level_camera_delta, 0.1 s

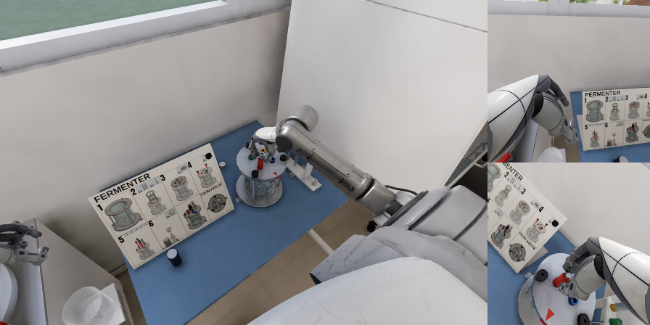R 64 611 573, -2 100 0, -78 -2 63, 28, tips 15 29 134, 26 73 136, 7 73 135, -11 44 70. L -438 495 209, 40 82 41, 72 0 -70, 18, tips 16 -27 122, 18 -75 123, 7 -47 80, -11 -43 71. Base. Head -34 48. Camera 1617, 0 74 67, 100 0 0

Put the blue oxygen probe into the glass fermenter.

R506457505500503500502t500498500i500502500m500502500r500500501 L500500500500500500499t500500500i500500500m500500500r500499500 B500500500 E500500
